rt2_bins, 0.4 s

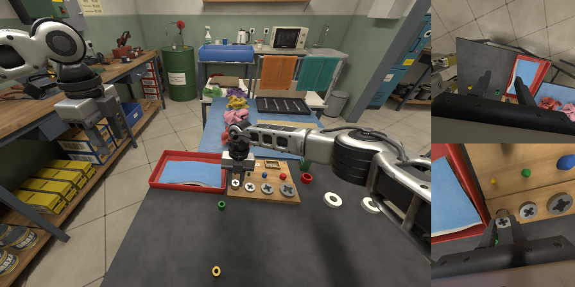R 506 -74 50, -17 2 -99, -10 -99 0, 29. L 437 253 298, 0 -1 -100, 99 -10 0, 50. Base. Head 0 39. Camera 126 0 544, 78 0 -63, 0 -100 0

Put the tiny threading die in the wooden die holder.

0 128 128 122 128 128 128 255 128 128 128 128 128 128 138 128 128 128 128 128
